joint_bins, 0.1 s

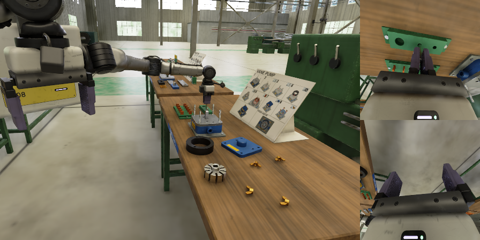R joints 105 26 -88 94 -76 98 -110, 519 -77 1131, 0 0 -100, 0 -100 0, 94. L joints 115 117 -112 68 80 -86 10, 111 837 888, 0 0 -100, 84 -55 0, 7. Torso joints 303. Camera 911 -175 1256, -66 66 -36, 70 72 2

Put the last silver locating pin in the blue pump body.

128 128 128 128 128 128 128 255 126 129 138 136 126 119 134 0 128
